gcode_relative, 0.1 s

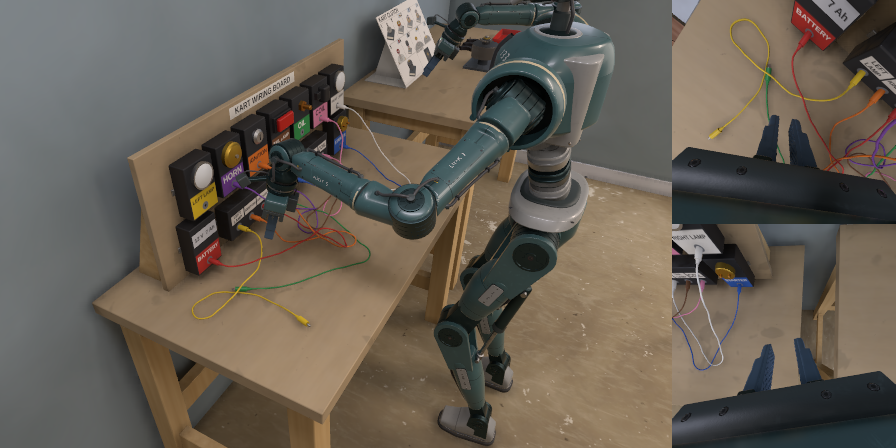R 441 -362 280, 49 13 -86, 26 -96 1, 28. L 499 485 154, 23 11 -97, 42 -91 -1, 15. Base. Camera -104 1259 882, 39 -71 -59, -88 -48 -1

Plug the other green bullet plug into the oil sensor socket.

T2 G91 G1 X-3.2 Y7.3 Z-20.5 A-0.1 B0.7 C1.3 S14.7
